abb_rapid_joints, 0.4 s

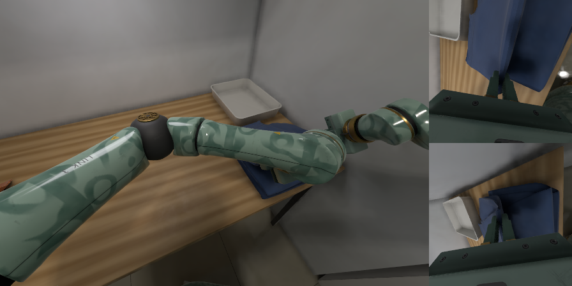R joints 104 65 -99 112 -132 61 -76, 595 -290 892, 57 16 -80, -71 -39 -59, 9. L joints 91 -11 -88 91 96 -138 83, 488 -103 887, 57 14 -81, -72 -40 -57, 10. Torso joints 227. Base. Head 7 47. Camera 195 9 1259, 67 8 -74, 12 -99 0
T_ROB_R: MoveAbsJ [103.6,65.0,-98.9,111.7,-132.2,60.7,-76.5], vmax, fine, tool0;
T_ROB_R: g_MoveTo 9.4;
T_ROB_L: MoveAbsJ [90.6,-10.6,-87.9,90.8,96.2,-137.8,82.9], vmax, fine, tool0;
T_ROB_L: g_MoveTo 9.6;
Set_torso [226.6];
Set_base [0.0,0.0,0.0];
Set_head [6.9,47.5];

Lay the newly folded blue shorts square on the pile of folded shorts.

T_ROB_R: MoveAbsJ [101.6,66.5,-99.4,112.9,-134.3,58.9,-74.9], vmax, fine, tool0;
T_ROB_R: g_MoveTo 5.8;
T_ROB_L: MoveAbsJ [89.1,-11.6,-89.7,90.6,94.8,-137.1,84.0], vmax, fine, tool0;
T_ROB_L: g_MoveTo 5.9;
Set_base [-0.1,0.1,0.0];
